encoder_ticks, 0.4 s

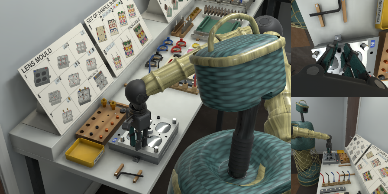R joints 112 32 64 119 -80 -69 -19, 619 -28 75, 0 0 -100, 98 18 0, 20. Torso joints 586. Base. Camera -404 477 1115, 72 -37 -59, -47 -88 -1
3328,2410,2778,3407,1138,1258,1834,20,586,0,0,2048

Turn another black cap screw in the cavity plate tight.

3301,2419,2808,3407,1122,1232,1296,20,586,0,0,2048
